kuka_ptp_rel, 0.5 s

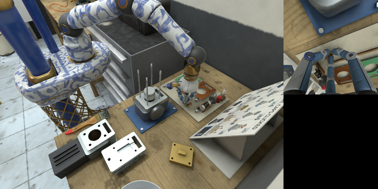R joints 52 63 -15 62 17 56 -106, 363 -520 35, 0 0 -100, 79 61 0, 7, tips 0 -10 146, 11 6 147, -10 6 146. Torso joints 577. Base. Camera -74 -826 622, 36 58 -73, 82 -56 -4

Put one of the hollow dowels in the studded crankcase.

PTP_REL {A1 -0.35, A2 -6.34, A3 -0.81, A4 1.23, A5 -1.13, A6 5.02, A7 1.77}
GRIP(3.3)
SET_middle({middle_x -0.9, middle_y -0.3, middle_z 1.0})
